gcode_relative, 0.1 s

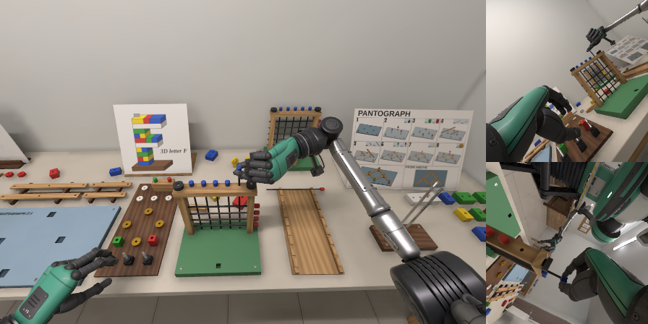R 482 7 1033, 24 94 -25, -97 25 0, 1, tips 16 35 124, 17 57 126, 7 45 63, -10 43 56, -22 42 51. L 320 305 873, 67 -34 -66, -58 31 -75, 36, tips 19 -16 126, 21 -67 126, 4 -67 125, -9 -33 68, -20 -33 62. Base. Head 0 35. Camera 123 0 1354, 77 0 -64, 0 -100 0

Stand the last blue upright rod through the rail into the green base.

T1 G91 G1 X0.2 Y0.1 Z-2.6 A0.0 B0.0 C0.0 S0.0
